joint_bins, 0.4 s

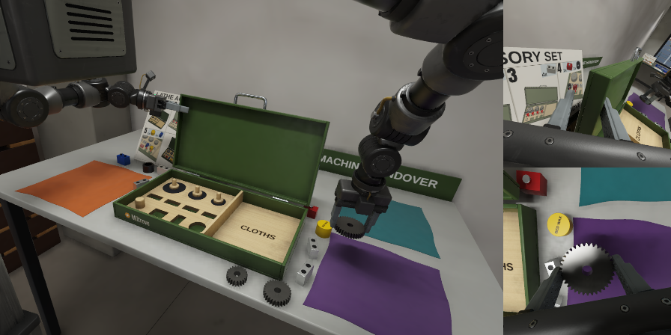R joints 30 81 -73 92 -37 -9 89, 340 -601 98, 17 2 -98, 10 -100 0, 74. L joints 28 2 -10 71 -62 -8 21, 601 -33 254, 35 -92 -17, -91 -38 17, 38. Torso joints 945. Base. Camera -266 -445 491, 89 16 -42, 22 -97 10

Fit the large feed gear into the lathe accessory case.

133 118 134 170 108 90 149 148 125 131 129 137 126 127 129 116 128 128 128 128
